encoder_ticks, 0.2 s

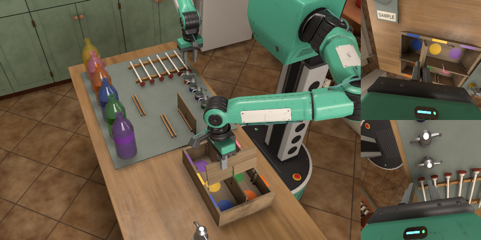R joints 98 54 -117 135 -102 73 -7, 392 -222 97, 0 -1 -100, 100 -3 0, 37. L joints 109 57 -119 96 -88 85 34, 591 429 175, -6 19 -98, -4 -98 -19, 5. Torso joints 700. Base. Camera 979 984 1055, -28 -64 -71, -91 42 -2
3159,2668,715,3585,882,2873,1969,37,3289,2701,694,3137,1044,3020,2437,5,700,0,0,2048

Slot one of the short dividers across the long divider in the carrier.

3159,2668,715,3585,882,2873,1969,37,3282,2698,692,3136,1039,3014,2440,0,700,0,0,2048
